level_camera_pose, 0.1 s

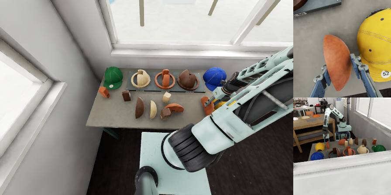R 491 666 355, 0 100 0, 100 0 0, 47. Base. Camera 732, 0 85 53, 100 0 0
R623666339500600500600500500047 B500500500

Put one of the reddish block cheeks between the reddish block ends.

R623660339500600500600500501033
